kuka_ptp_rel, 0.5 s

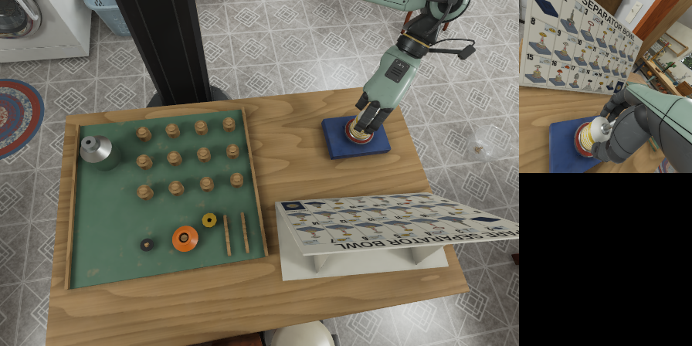R joints -63 53 39 -36 -101 102, 497 542 119, 0 0 -100, 72 -69 0, 54, tips 20 19 149, 31 91 150, 8 92 150, -13 52 67. Torso joints 737. Base. Camera 821 172 707, -34 11 -94, 15 99 6

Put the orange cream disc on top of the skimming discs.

PTP_REL {A1 1.32, A2 -1.97, A3 14.86, A4 -2.42, A5 -9.49, A6 -9.24}
GRIP(71.3)
SET_thumb({thumb_x -0.1, thumb_y -6.7, thumb_z 0.0})
SET_index({index_x 0.4, index_y 7.6, index_z -0.1})
SET_middle({middle_x 0.0, middle_y 7.8, middle_z 0.0})
SET_ring({ring_x 0.1, ring_y -3.3, ring_z 11.5})
